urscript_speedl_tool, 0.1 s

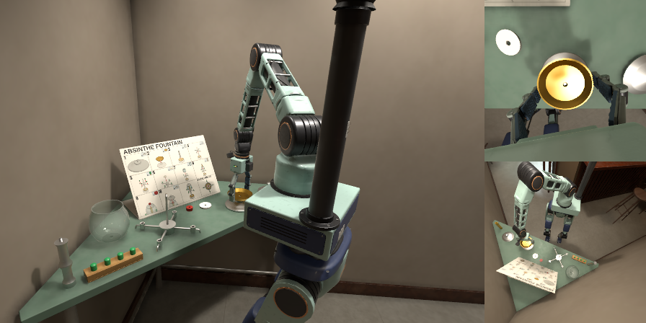R 19 600 1183, 0 100 0, 54 0 84, 112. Base. Camera 658, 2 35 94, 100 -5 0

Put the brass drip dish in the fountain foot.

speedl(in_tool([0.000, 0.001, 0.047, 0.00, 0.00, 0.00]), a=5)
rq_move(74)
set_base([0.000, 0.000, 0.00])
